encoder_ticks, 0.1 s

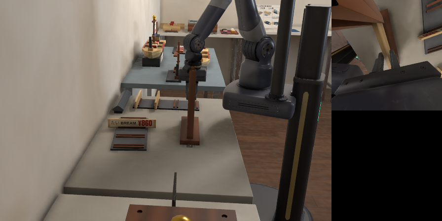R joints -51 31 114 0 36 -60, 268 260 167, 0 0 -100, 93 36 0, 20. Torso joints 517. Base. Camera -253 1674 635, 39 -86 -33, -91 -42 2
1465,2395,3341,2049,2454,1369,20,517,0,0,2048

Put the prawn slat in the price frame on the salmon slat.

1464,2391,3340,2049,2460,1370,34,517,0,0,2048
